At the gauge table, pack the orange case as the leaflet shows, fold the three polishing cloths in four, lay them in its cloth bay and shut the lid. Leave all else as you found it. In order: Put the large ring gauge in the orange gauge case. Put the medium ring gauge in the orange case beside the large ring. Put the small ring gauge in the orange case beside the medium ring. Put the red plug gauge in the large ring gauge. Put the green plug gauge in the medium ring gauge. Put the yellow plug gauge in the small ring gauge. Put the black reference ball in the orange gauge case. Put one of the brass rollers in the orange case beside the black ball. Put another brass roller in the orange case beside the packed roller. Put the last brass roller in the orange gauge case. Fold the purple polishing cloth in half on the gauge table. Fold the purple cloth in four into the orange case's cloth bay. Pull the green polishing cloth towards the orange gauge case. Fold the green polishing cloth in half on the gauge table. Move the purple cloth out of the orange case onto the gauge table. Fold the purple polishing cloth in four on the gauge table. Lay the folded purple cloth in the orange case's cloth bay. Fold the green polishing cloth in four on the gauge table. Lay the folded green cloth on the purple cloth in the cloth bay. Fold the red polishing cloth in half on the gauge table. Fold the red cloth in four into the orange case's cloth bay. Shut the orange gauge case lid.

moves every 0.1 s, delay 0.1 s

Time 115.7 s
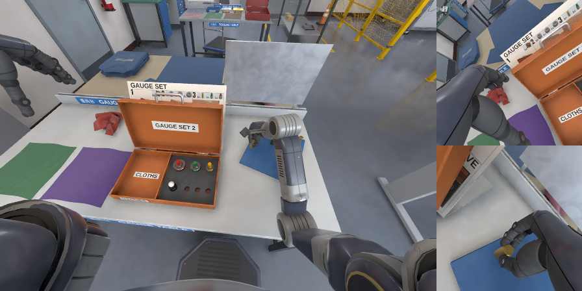C552 R535626353500600500484500599012t515533624i524560626m506561625r490543556l478542551e556625272 L406547325501600500492500400096t515512623i521394624m504394625r487393622l472396602e372550253 E505552

R477497461500498500500
R477498465499498500500
R476499468
R474500469499499501500
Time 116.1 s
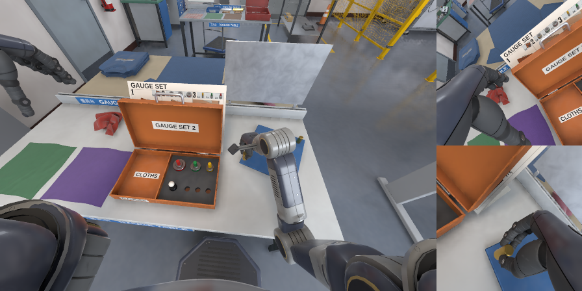C552 R524624336500600500481500598012t515533624i524560626m506561625r490543556l478542551e554628264 L406547325501600500492500400096t515512623i521394624m504394625r487393622l472396602e373550253 E505552

R472500469
R471499470500499500500
R470499472500498500500
R469500474
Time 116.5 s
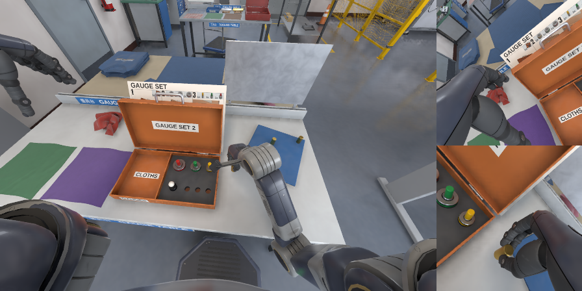C552 R511624323500600500480500598012t515533624i524560626m506561625r490543556l478542551e551630258 L406547325501600500492500400096t515512623i521394624m504394625r487393622l472396602e373550253 E505552

R468500477
R468499481500499500500
R467499484
R465500486500499500500
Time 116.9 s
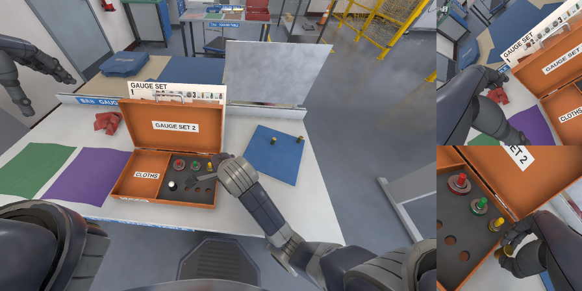C552 R497624314500600500478500598012t515533624i524560626m506561625r490543556l478542551e549630259 L406547325501600500492500400096t515512623i521394624m504394625r487393622l472396602e373550253 E505552

R463501489500498500500e487493518
R461502492
R461504495
R462507496
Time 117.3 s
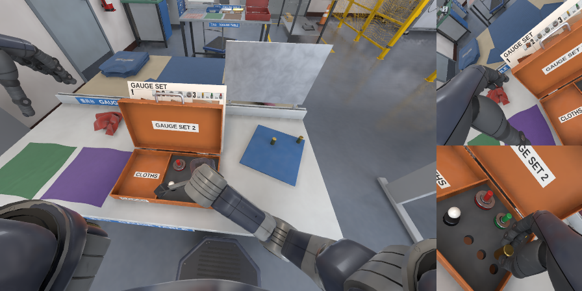C552 R480626310501600500477500597012t515533624i524560626m506561625r490543556l478542551e542627266 L406547325501600500492500400096t515512623i521394624m504394625r487393622l472396602e373550253 E505552

R470511498t501512496i499493497m500495498
R480514500
R490515500
R497514499
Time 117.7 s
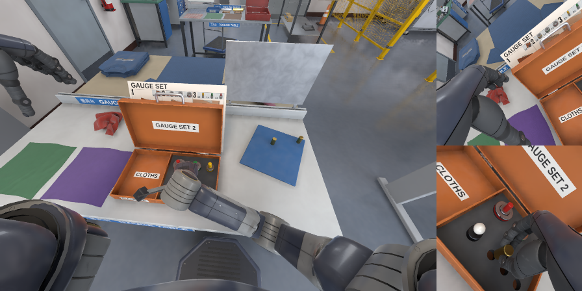C552 R468631310501600500477500597012t515533624i525560625m506561625r490543556l478542551e537625270 L406547325501600500492500400096t515512623i521394624m504394625r487393622l472396602e373550253 E505552

R501508499
R502502500500500501500
hold
hold
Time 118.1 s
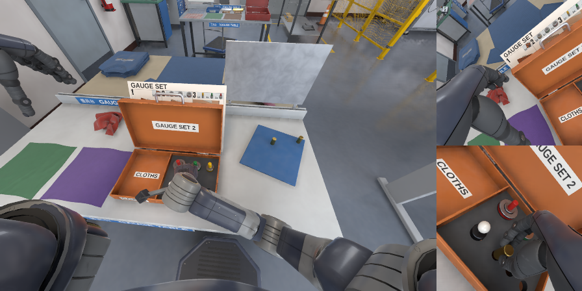C552 R467635310500600500477500597012t515533624i525560625m506561625r490543556l478542551e538626268 L406547325501600500492500400096t515512623i521394624m504394625r487393622l472396602e373550253 E505552

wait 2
R501500498
R501501498
R501502499
R501502499
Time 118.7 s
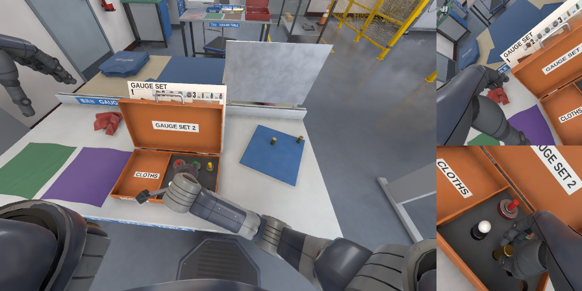C552 R467635310500600500476500597012t515533624i525560625m506561625r490543556l478542551e538626267 L406547325501600500492500400096t515512623i521394624m504394625r487393622l472396602e373550253 E505552

R501503499
R501503499
R501502499
R501502499501500501500
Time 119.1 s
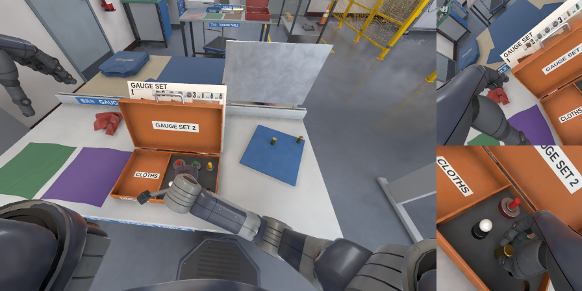C552 R467637310500600500477500597012t515533624i525560625m506561625r490543556l478542551e539626267 L406547325501600500492500400096t515512623i521394624m504394625r487393622l472396602e373550253 E505552

R501502499
R501502499
R501502499
R501502499
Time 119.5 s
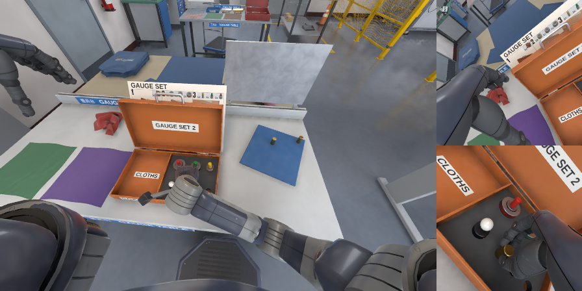C552 R467638310499600500476499597012t515533624i525560625m506561625r490543556l478542551e540627266 L406547325501600500492500400096t515512623i521394624m504394625r487393622l472396602e373550253 E505552

R501502499
R501502499
R501502499
hold
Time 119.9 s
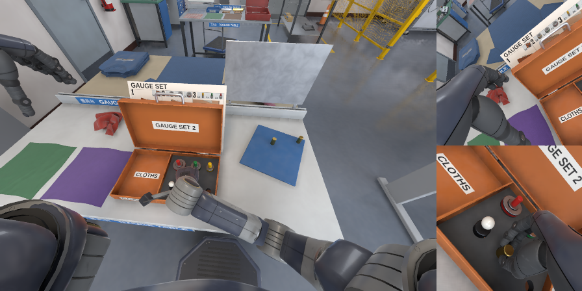C552 R467639310499600500476499597012t515533624i525560625m506561625r490543556l478542551e540627265 L406547325501600500492500400096t515512623i521394624m504394625r487393622l472396602e373550253 E505552

hold
hold
R500500499t501506498i499497499m500497499
Rt499500500i500499500m500499500
R501499499t500499500i500502500m500502500
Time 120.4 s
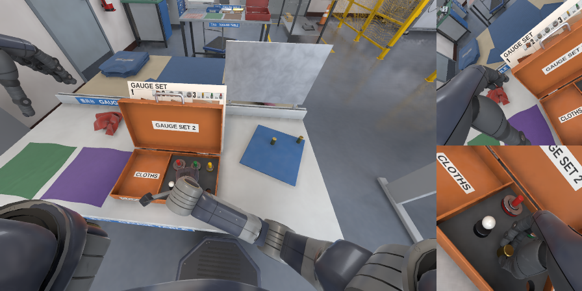C552 R467640310499600500477499597013t515533624i524560625m506561625r490543556l478542551e540627265 L406547325501600500492500400096t515512623i521394624m504394625r487393622l472396602e373550253 E505552

Rt500498500i500503500m500503500
Rt500497500i500504500m500504500
Rt500493500i500507500m500507500r500499502l500499501
Rm500504500r500496504l500500503
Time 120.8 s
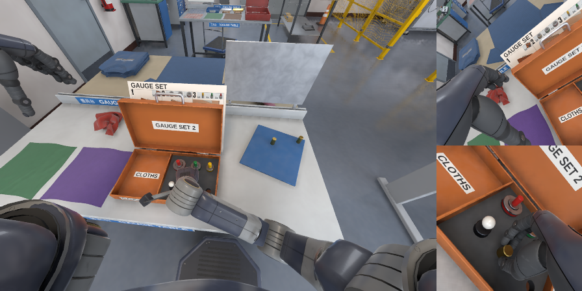C552 R467639310499600500476499597019t514530624i525563625m507565625r490543556l478542551e540627265 L406547325501600500492500400096t515512623i521394624m504394625r487393622l472396602e373550253 E505552

Ri499504500m500503500r500499505l500499504
Rr500499503l500499503
Rr500500506l501498505
Rl501498503
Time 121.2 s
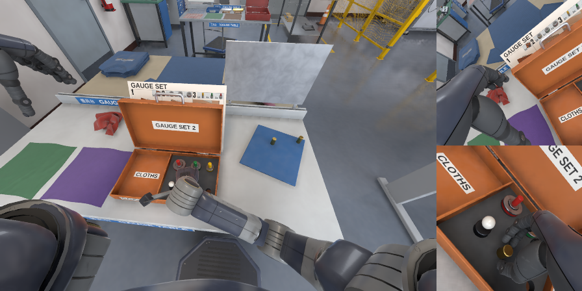C552 R467639310499600500476499597029t514525624i524568625m507569625r490541561l478540555e540627265 L406547325501600500492500400096t515512623i521394624m504394625r487393622l472396602e373550253 E505552

Rl501499503
Rt501500500r500500502l500500502
hold
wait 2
R501488499
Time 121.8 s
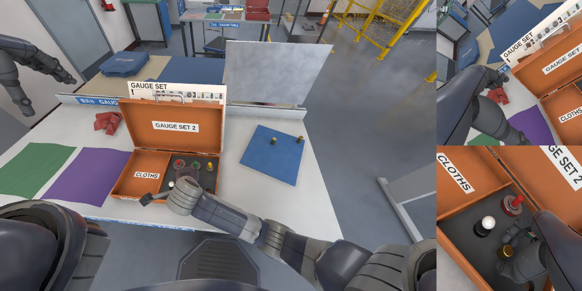C552 R467639310499600500476499597029t515524624i524568625m507569625r490540566l478539559e540627265 L406547325501600500492500400096t515512623i521394624m504394625r487393622l472396602e373550253 E505552

R502477499
R506476499
R512481500
R526486502499500499500
